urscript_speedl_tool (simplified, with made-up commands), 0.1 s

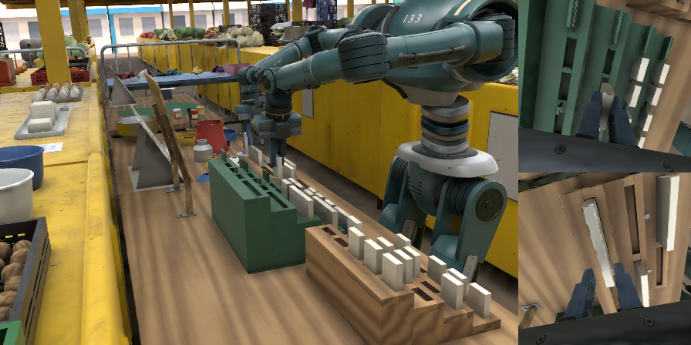R -27 367 1590, 5 99 -16, 95 0 30, 25. L 30 336 1229, -5 99 16, 95 0 30, 11. Base. Camera 516, -1 29 96, 100 5 0

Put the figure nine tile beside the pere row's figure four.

right: speedl(in_tool([0.000, 0.000, 0.000, 0.00, 0.00, 0.00]), a=5)
right: rq_move(197)
left: speedl(in_tool([-0.008, 0.000, 0.068, 0.00, 0.00, 0.00]), a=5)
left: rq_move(255)
set_base([0.000, 0.000, 0.00])
